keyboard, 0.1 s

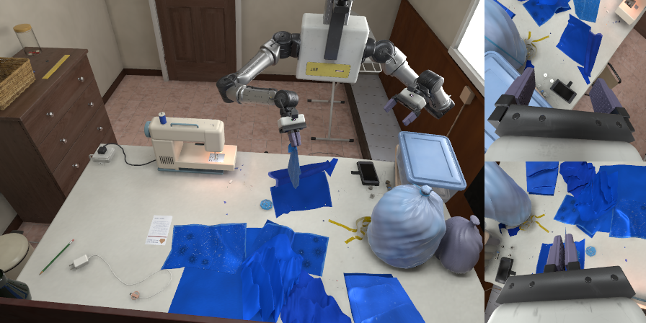R 201 822 967, 20 67 -72, -96 0 -27, 5. L 628 794 1111, -66 68 -33, -44 1 90, 94. Base. Camera 1186, 0 69 73, 100 1 0

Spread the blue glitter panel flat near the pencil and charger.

R> x5 B 1 -15 0.1
